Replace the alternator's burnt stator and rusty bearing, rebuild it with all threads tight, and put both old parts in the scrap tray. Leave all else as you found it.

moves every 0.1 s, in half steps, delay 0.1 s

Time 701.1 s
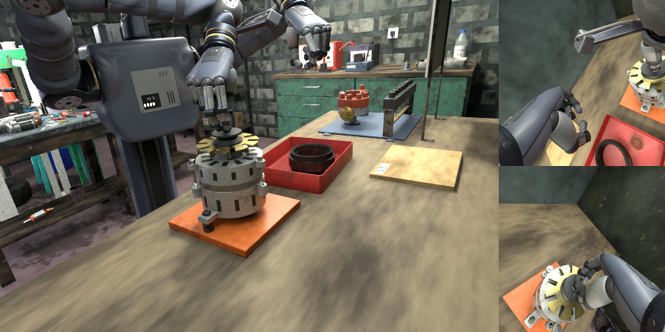C522 R485534393500600500472500404016t514529624i524560625m506560625r490542556l478541551e417470393 L528517428500600499460501592007t518468607i518437608m506457574r490460566l479461560e541478528

Rt501496500i500507500m500506500r500499502l500499502
Rm500505500r500499506l500498505
Rt500499500i499503500
Rm500502501
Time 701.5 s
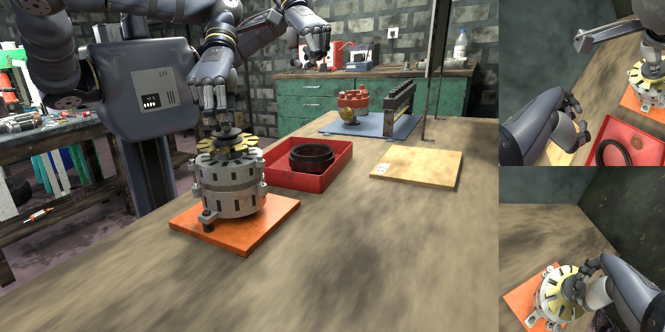C522 R485534393500600500472500404026t515525624i524567625m506566625r490541559l478540553e417470393 L528517428500600499460501592007t518468607i518437608m506457574r490460566l479461560e541478528

Rr500500502l501500502
R500500500500468500500r500500502
R500500500500424500500r500500502l500500502e440494470
R497500499500398500500r500500502l500500502
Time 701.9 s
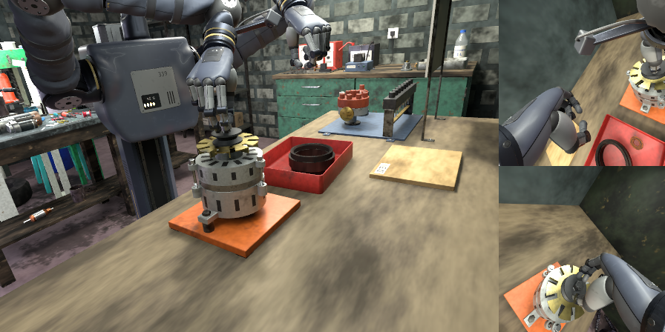C522 R485534394500600500481500402027t515525624i523568625m506568626r490541563l479539557e415470392 L528517428500600499460501592007t518468607i518437608m506457574r490460566l479461560e541478528

R496500501500394500500
R498500501500424500500r500500502l500500502e435518466
R500500500500468500500r500499501
hold
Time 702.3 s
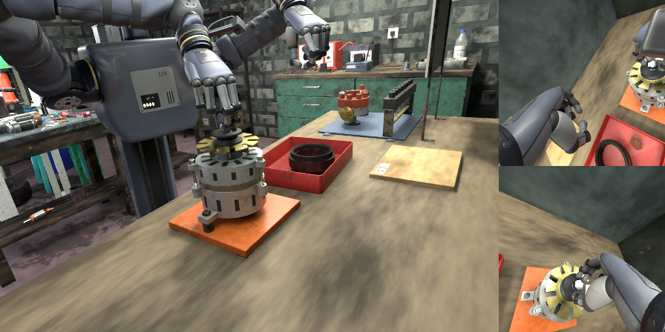C522 R485534393500600500548500412027t515525624i523568625m506568626r490541565l478539559e400472383 L528517428500600499460501592007t518468607i518437608m506457574r490460566l479461560e541478528

hold
R500500500502454499500
R497500499502410499500e429542462
R494500496499400498500
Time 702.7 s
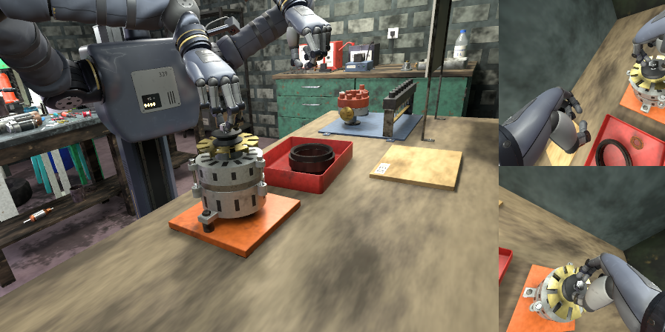C522 R486534394499600500562501422027t515525624i523568625m506568626r490540566l478539560e396474381 L528517429500600499460501592007t518468607i518437608m506457574r490460566l479461560e541478528

R497500499499402498500
R502500499500406500500
R503498501502412499500
R502500499502412499500
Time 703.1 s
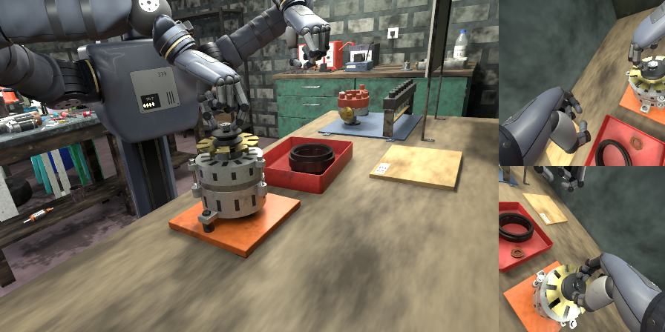C522 R485534394499600500599501484027t515525624i523568625m506568626r490540566l478539560e384486374 L528517428500600499460501592007t518468607i518437608m506457574r490460566l479461560e541478528

R499500498499410498500
R499502498499410498500
R500502500500404500500
R501500502500396500500e575530507
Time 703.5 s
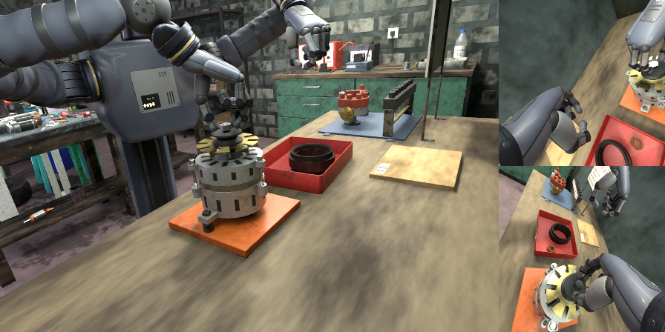C522 R485534393500600500588500548027t515525624i523568625m506568626r490540566l478539560e388498371 L528517428500600499460501592007t518468607i518437608m506457574r490460566l479461560e541478528

R501500502500392500500
R500500500497394499500
R500500500499426498500
R500500500500470500500
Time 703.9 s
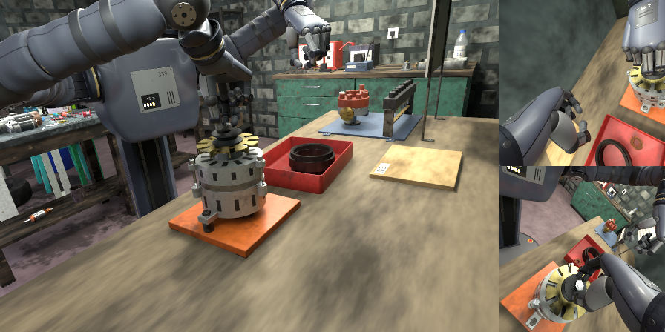C522 R485534394500600500528499596027t515525624i523568625m506568626r490540566l478539560e406504374 L528517428500600499460501592007t518468607i518437608m506457574r490460566l479461560e541478528

hold
Rt500502500i500498500m500497500
R500500500t500505500i500495500m500494500
hold
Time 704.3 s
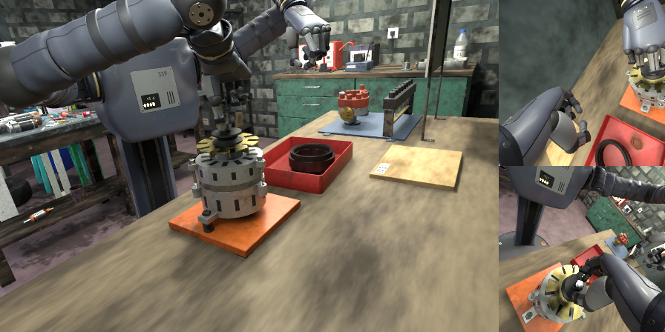C522 R485534394501600501515499599026t515526624i523567625m506567626r490540566l478539560e410504376 L528517428500600499460501592007t518468607i518437608m506457574r490460566l479461560e541478528

Rt500504500i500495500m500494500
Rt500504500i500495500m500494500
Rt500502500i500495500m500494500
Ri500499500m500498499
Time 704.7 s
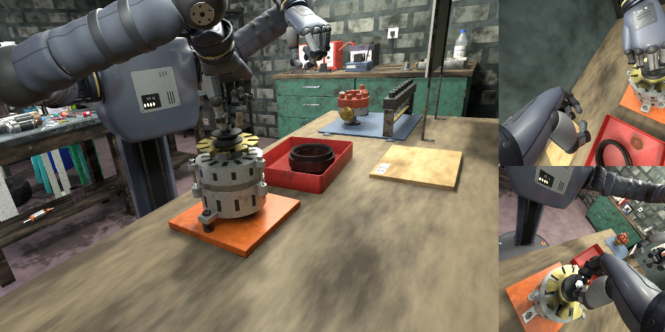C522 R485534394500600501515499599016t515530625i524561626m506560626r490540566l478539560e410504376 L528517428500600499460501592007t518468607i518437608m506457574r490460566l479461560e541478528

Rt501509497i499497498m500496497r500500499l501500499
Rt502516495i499494497m499493496r500500497l501500497
Rt502518494i499492497m499491496
R498498501500502500500t502516495r500500497l501500497
R498498501498536501500t502514496m500493497r500500497e464492488
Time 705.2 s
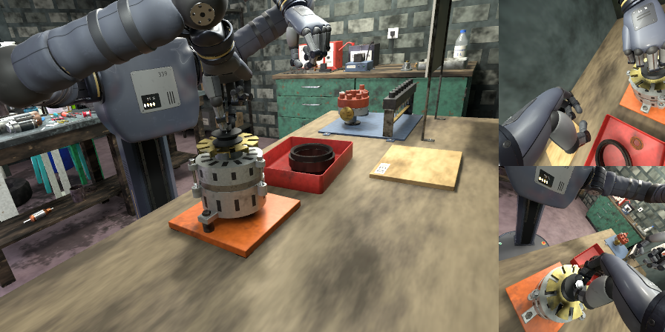C522 R485534394500600501515499599012t515532624i524560625m506559625r490540563l479539557e410504376 L528517428500600499460501592007t518468607i518437608m506457574r490460566l479461560e541478528

R498498501498580501500t501511497i499494498m500495498r500500497l500500498
R497498499500604500500r500500497l500500498e406486476
R497500499502608499500t502513496i498493498m500495498r500500497l500500498
R498498501501602497500t502514496i498492498m500493497l500501498e420456495
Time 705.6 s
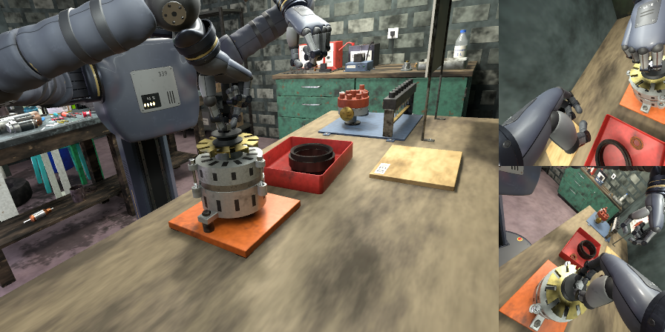C522 R485534393499600499560501580012t514532624i524560625m506558625r491540560l479539555e397502372 L528517428500600499460501592007t518468607i518437608m506457574r490460566l479461560e541478528

R501498502499596498500t503516495i498491497m500492496r499501498l500501498e438438505
R499498503499592498500
R498498501502588499500m500493497l500501499e479436518
R500498500502588499500r500501499l500501499
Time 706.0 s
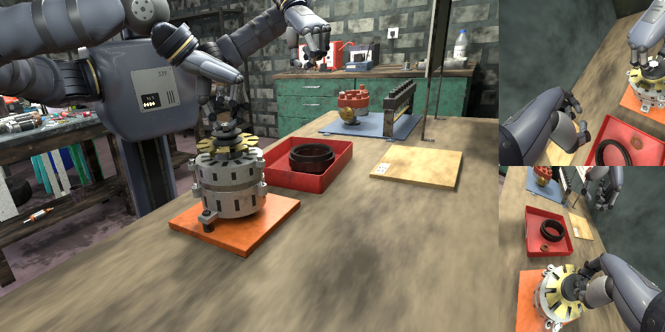C522 R485534394500600500598500519012t514532624i524560625m506558625r490540557l479540552e384491372 L528517428500600499460501592007t518468607i518437608m506457574r490460566l479461560e541477528

R501498502500588500500
R501498502500590500500t502513496i499493498m500494498r500502499l500501499
R501500502500596500500t502515495i498492497m500493497e555442535
R501500502498602501500t503516495i498491497
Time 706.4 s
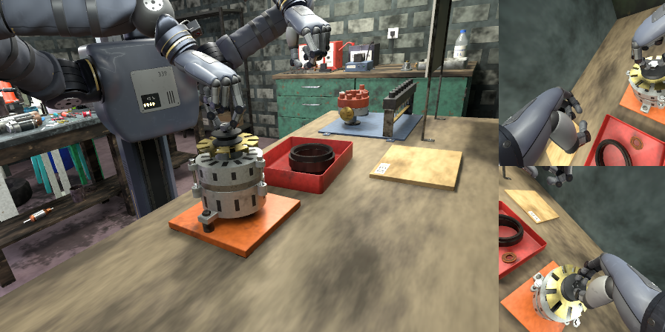C522 R485534393500600501589500454012t515532624i524560625m506558625r490542556l478542551e386479377 L528517428500600499460501592007t518468607i518437608m506457574r490460566l479461560e541477528

R503498501499608503500e588450549
R502498499501610502500r500501500
R502498499501610502500e594476553
R500500500501610502500
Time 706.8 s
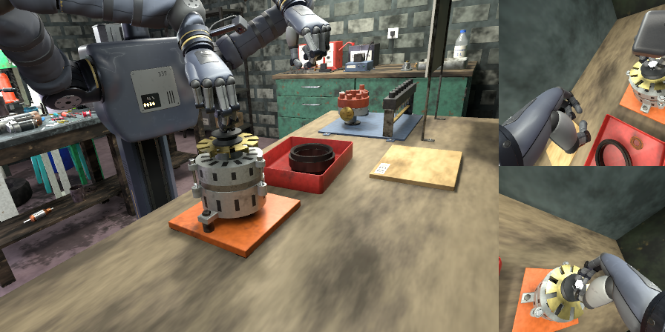C522 R485534394501600501530500405012t515532624i524560625m506558625r490543556l478542551e403469387 L528517428500600499460501592007t518468607i518437608m506457574r490460566l479461560e541477528

R501500502499586503500t501508498i499496499m500496499e569490550
R501498502499542503500t500501500i500501500m500500501
Rt500499500i500502500m500502500
Rt501498500i500503500m500503499
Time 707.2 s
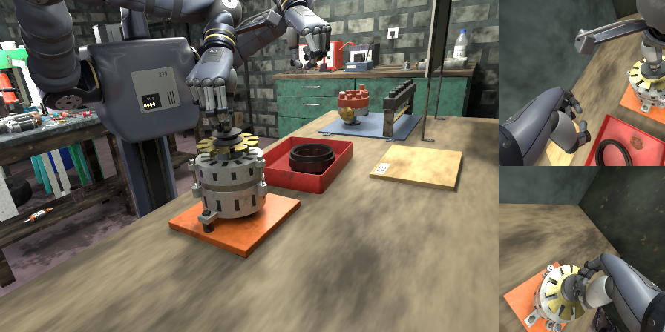C522 R485534394500600500472500404013t514531624i524560625m507559626r490543556l478542551e417466396 L528518428500600499460501592007t518468607i518437608m506457574r490460566l479461560e541478528

Rt501497500i500503500m500504499
Rt501495500i500505500m500508500r500499502l500499501
Rt501495500i500504500m500506500r500499504l501498505
Rt500498500i500503500r500498506l500499503
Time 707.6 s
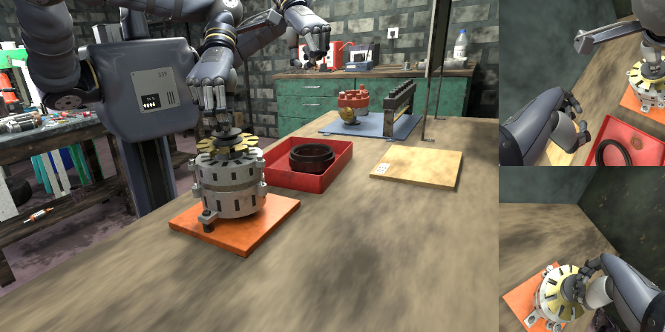C522 R485534394500600500472500404022t515527625i524565625m507564625r490543557l478542551e417466396 L528517428500600499460501592007t518468607i518437608m506457574r490460566l479461560e541478528

Rr500499503l501499505
Rt500501500r500500502l500499504
R500500500500476500500r500500502
R500500500500432500500l500499502
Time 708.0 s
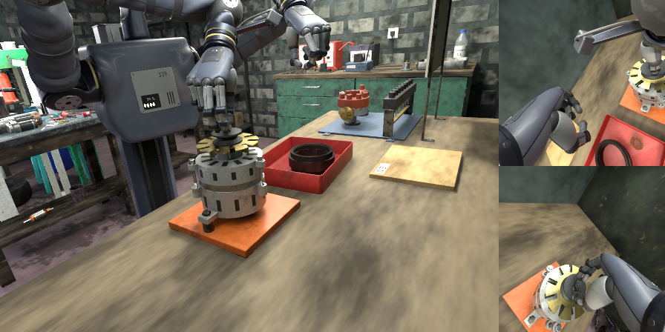C522 R485534394500600500472500404027t515525625i524567625m507568625r490541562l479540557e417466396 L528517428500600499460501592007t518468607i518437608m506457574r490460566l479461560e541478528

R497500499500402500500r500500502e420500456
R496500499502394499500r500500502l501500501
R498498501501392497500e406528447
R500500500499392498500
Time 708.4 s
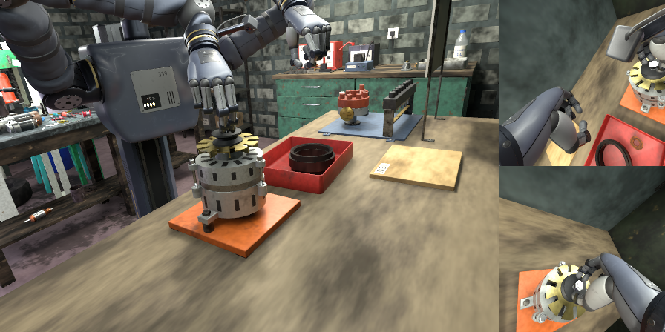C522 R485534394499600500534501406027t515526625i524568625m507568625r490541564l478539559e403467388 L528517428500600499460501592007t518468607i518437608m506457574r490460566l479461560e541478528

R500500500500396500500r500499501
R500500500500402500500e438552463
R499500498501408497500
R499500498501412497500
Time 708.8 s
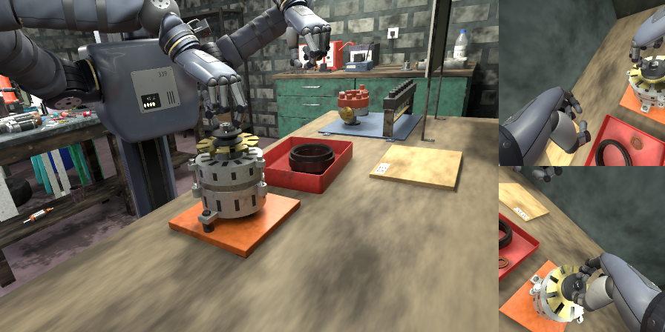C522 R485534394499600500591501458027t515526625i524568625m507568625r490540566l479539559e387477378 L528517428500600499460501592007t518468607i518437608m506457574r490460566l479461560e541478528

R502500499500412500500e494578470
R502500499500412500500e516588473
R501502497500412500500
R499502498500408500500
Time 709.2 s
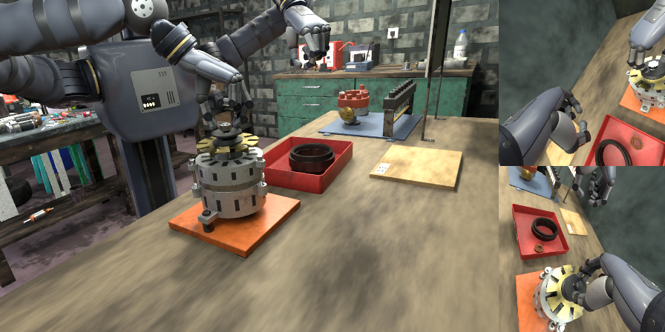C522 R485534394500600500597500523027t515526625i524568625m507568625r490540566l479539559e385493372 L528517428500600499460501592007t518468607i518437608m506457574r490460566l479461560e541478528

R500500500500400500500
R501500502500392500500e581528511
R501502502500390500500
R503500501500404500500
